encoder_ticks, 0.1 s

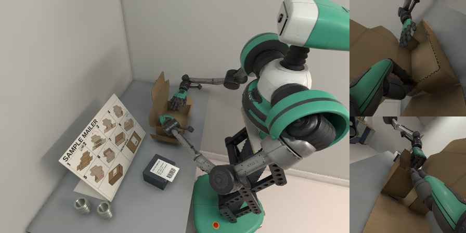R joints 5 33 13 57 99 -95 -108, 361 -355 19, 13 51 -85, 26 81 53, 28, tips 50 105 74, 26 143 97, 5 153 102, -18 145 97, -40 123 85. L joints 37 12 -62 80 58 -42 -46, 436 -143 65, 25 -19 -95, -4 98 -21, 0, tips 14 -41 123, 24 -51 126, 6 -54 124, -10 -42 56, -22 -42 51. Torso joints 411. Base. Camera 370 601 878, 2 -72 -69, -100 -4 2
2106,2423,2192,2694,3171,972,814,28,50,105,74,26,143,97,5,153,102,-18,145,97,-40,123,85,2466,2182,1337,2956,2710,1570,1526,0,14,-41,123,24,-51,126,6,-54,124,-10,-42,56,-22,-42,51,411,0,0,2048

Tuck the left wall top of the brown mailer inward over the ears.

2110,2422,2190,2687,3169,973,809,29,51,105,75,27,143,97,4,153,102,-17,145,97,-39,122,85,2466,2177,1336,2938,2719,1574,1512,0,22,-73,106,18,-30,116,5,-42,117,-11,-42,56,-21,-41,52,411,0,0,2048
